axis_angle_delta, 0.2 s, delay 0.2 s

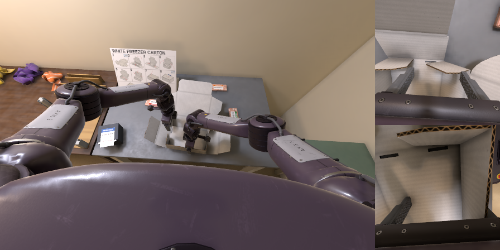R 409 11 14, 2 0 -100, -99 11 -2, 104. L 505 143 91, 3 0 -100, 100 -9 3, 90. Base. Camera 116 6 836, 45 4 -89, 9 -100 0

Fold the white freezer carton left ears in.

right position: -0.2 -0.1 -0.8; rotation: 0.10 0.99 0.05 2.4; gripper: 10.4
left position: -4.8 0.5 -0.6; rotation: 0.11 0.99 -0.10 1.6; gripper: 8.9
base: 0.0 0.0 0.0
